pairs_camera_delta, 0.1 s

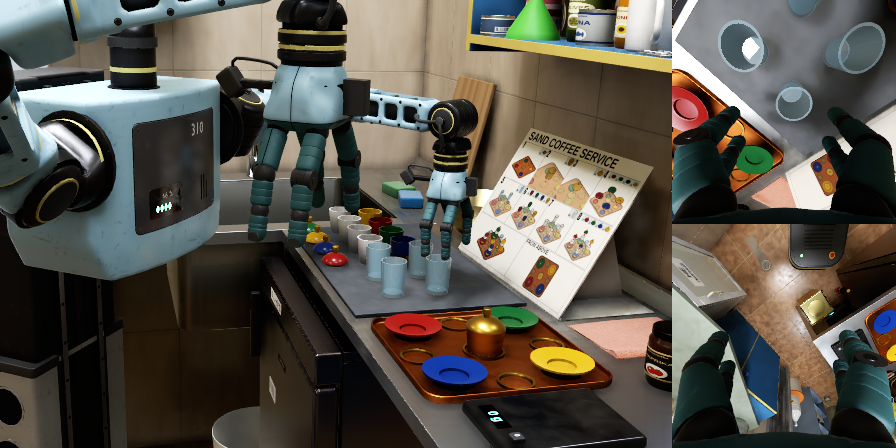R -26 -11 756, -3 96 27, 37 -24 90, 112, tips 19 -66 131, 19 66 131, -19 66 131, -19 -66 131. L 196 34 1471, -2 97 26, 47 -22 86, 91, tips 19 53 131, 19 -54 131, -19 -53 131, -19 53 131. Base. Camera 526, 3 -96 -27

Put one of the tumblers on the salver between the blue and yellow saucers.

R: position x=+0 y=+0 z=+0 thumb thumb_x=+0 thumb_y=+0 thumb_z=+0 index index_x=+0 index_y=+0 index_z=+0 middle middle_x=+0 middle_y=+0 middle_z=+0 ring ring_x=+0 ring_y=+0 ring_z=+0 | L: position x=-10 y=+9 z=+23 rotation rx=+0.4 ry=-0.1 rz=+0.7 grip=+1 thumb thumb_x=+0 thumb_y=+0 thumb_z=+0 index index_x=+0 index_y=+0 index_z=+0 middle middle_x=+0 middle_y=+0 middle_z=+0 ring ring_x=+0 ring_y=+1 ring_z=+0 | base forward=+0 left=+0 turn_left=+0.0
